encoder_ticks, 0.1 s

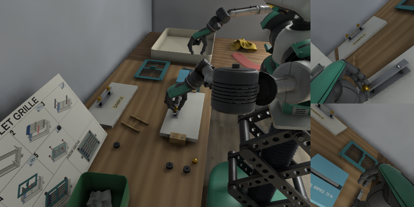R joints 75 104 -67 136 71 -57 41, 411 -342 155, 0 -1 -100, 100 0 0, 34, tips 14 23 124, 24 71 126, 7 72 126, -10 40 66, -21 39 60. L joints 112 45 -116 129 48 -70 94, 446 88 76, -1 0 -100, -100 3 1, 9, tips 15 -33 124, 24 -58 126, 6 -57 124, -10 -40 59, -21 -40 54. Torso joints 223. Camera 334 862 638, 21 -79 -57, -97 -25 0
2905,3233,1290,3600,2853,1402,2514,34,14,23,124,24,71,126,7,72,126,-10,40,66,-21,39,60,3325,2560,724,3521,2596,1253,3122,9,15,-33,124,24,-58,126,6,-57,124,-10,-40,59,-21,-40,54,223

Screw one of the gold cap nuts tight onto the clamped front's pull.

2903,3231,1287,3599,2850,1404,2515,34,15,22,124,24,71,126,7,72,126,-10,40,66,-21,39,60,3359,2644,676,3507,2650,1496,2780,0,16,-50,118,22,-47,122,6,-51,122,-10,-41,57,-21,-41,52,224
